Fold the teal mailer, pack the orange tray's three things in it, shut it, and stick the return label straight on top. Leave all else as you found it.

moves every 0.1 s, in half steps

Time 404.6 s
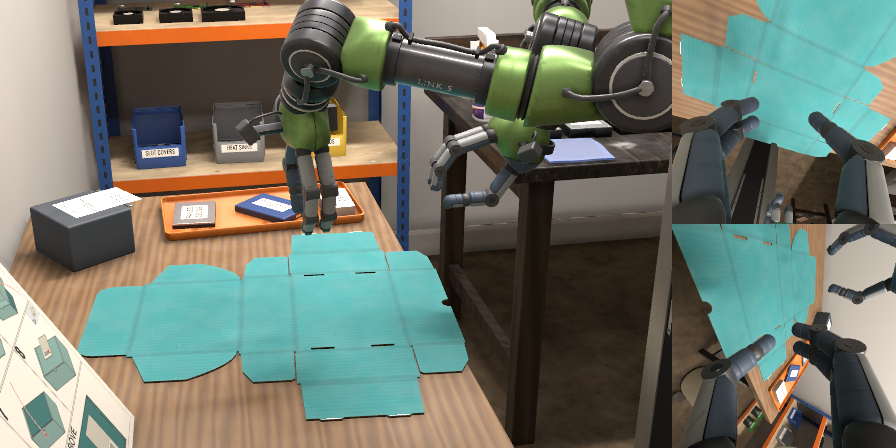C523 R535615543418558494443418496018t500482645i512517647m488517647e589557629 L488614523501600499465502594054t500536646i512465647m488465647e578563487

L504498500
R502508501e501508498 L502506501e497508501
R500522500e501524498 L500522500e497522501
R500540500e501540498 L500540500e500540500
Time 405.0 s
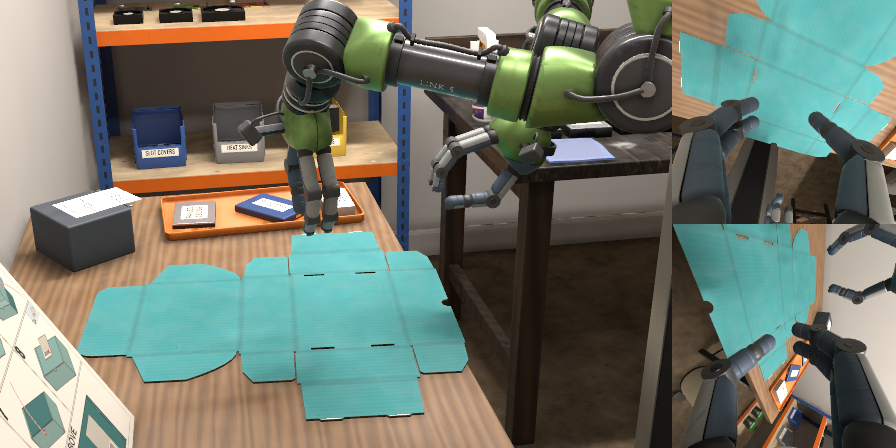C523 R535616543418557494443418496018t500482645i512517647m488517647e589558629 L489615523501600498465502594054t500536646i512465647m488465647e578564487

R501548498e500550500 L501548498e500550500
R503544499e500546500 L501544498e500546500
R503528499e500532500 L503528499e500532500
hold
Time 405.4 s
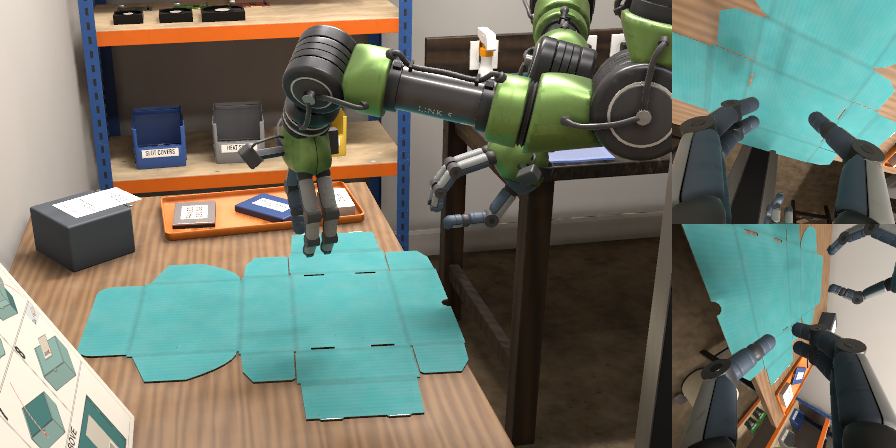C523 R535623543418557494443418496018t500482645i512517647m488517647e589565629 L489622523501600498465502594054t500536646i512465647m488465647e578571487

hold
hold
hold
R506530499500500488500 L503528514
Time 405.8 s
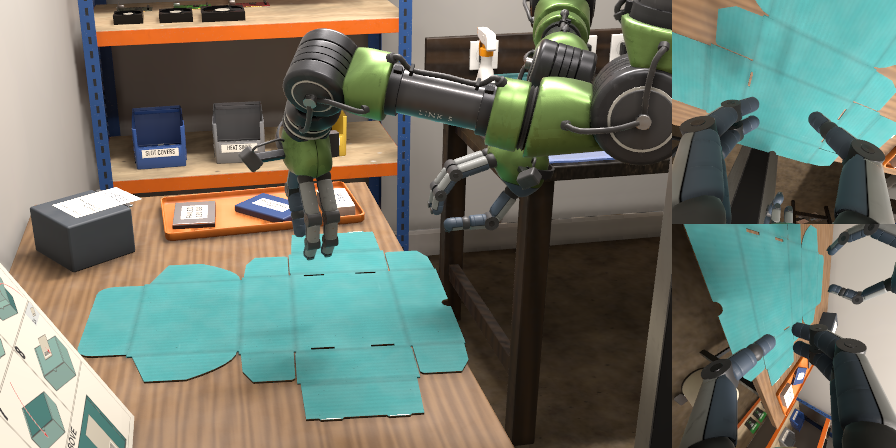C523 R535623543418558494443418496018t500482645i512517647m488517647e589566629 L489623523501600498465502594054t500536646i512465647m488465647e578572487

R508560498502500478500 L504558528
R510592499503502469500 L504590543
R510606499502502466500 L505608545
R508606498501502472500 L505610541499502502500
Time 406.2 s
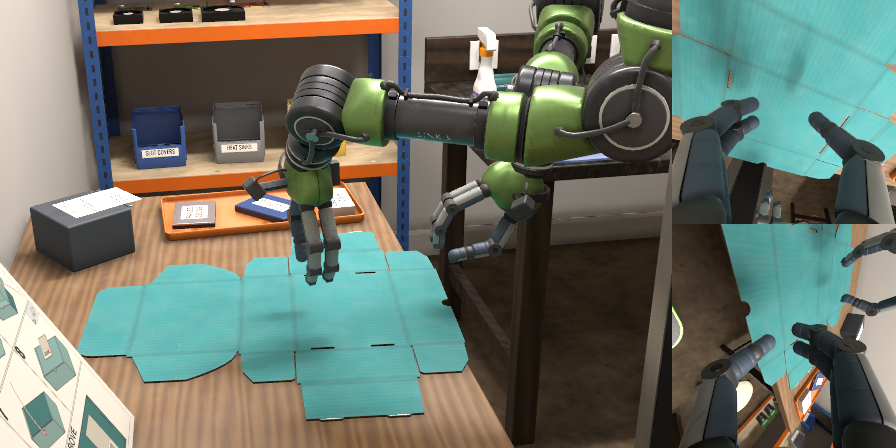C523 R536637543428569495431428495018t500482645i512517647m488517647e591567625 L489636529501600498465502594054t500536646i512465647m488465647e577572488

R507598497501500479500 L505602529
R504580498 L503582518
R503560499 L504564509502500501500
R502536501 L503540502
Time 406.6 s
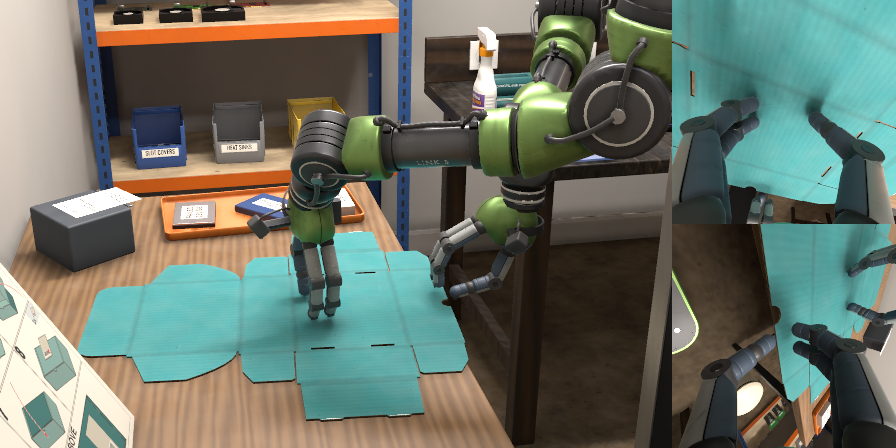C523 R537650543433574496426433495018t500482645i512517647m488517647e592569620 L489649533501600498466502594054t500536646i512465647m488465647e574571490

R503518499
hold
hold
Lt500502501
